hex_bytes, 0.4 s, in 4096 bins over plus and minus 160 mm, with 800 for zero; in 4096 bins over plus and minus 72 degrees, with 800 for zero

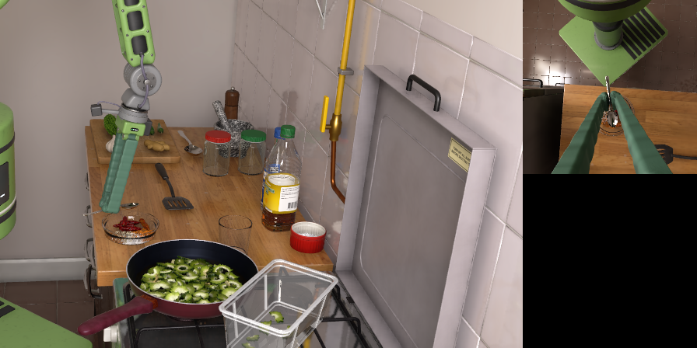R -290 814 1768, -20 98 -8, -42 -1 91, 4. Camera 906, 3 37 93, 100 -9 0

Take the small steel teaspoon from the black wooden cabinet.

9593EE9118347E2709FFF
